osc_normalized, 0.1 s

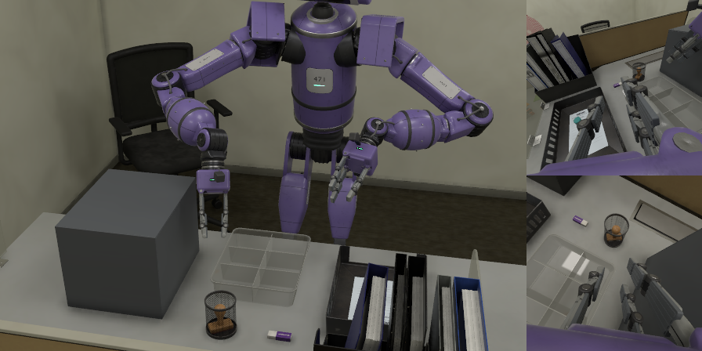R 691 -196 197, 51 13 -85, 27 -96 1, 38. L 524 134 265, 88 -27 -40, -27 -96 5, 38. Camera 2217 268 1168, -87 -19 -45, -21 98 0

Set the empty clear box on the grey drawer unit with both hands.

[-0.088, -0.010, -0.046, 0.013, 0.008, -0.062, 0.41, -0.020, -0.082, -0.117, -0.010, 0.079, 0.043, 0.40]
